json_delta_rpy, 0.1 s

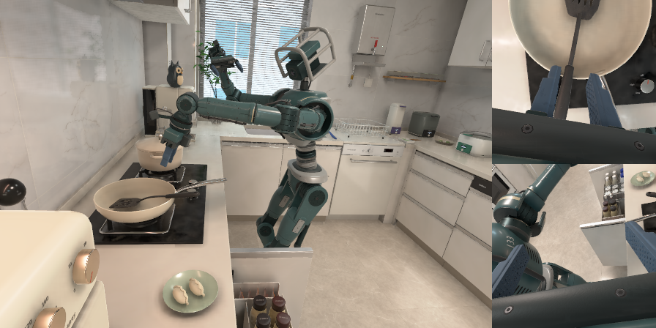R 385 -41 1384, -32 86 -39, 94 26 -20, 110. L 605 430 1102, 34 -9 -93, -25 -97 0, 30. Camera 463 1301 1418, -13 -93 -34, -99 11 7

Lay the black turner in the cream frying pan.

{"left": {"position": {"x": -0.2, "y": 0.0, "z": 1.5}}}
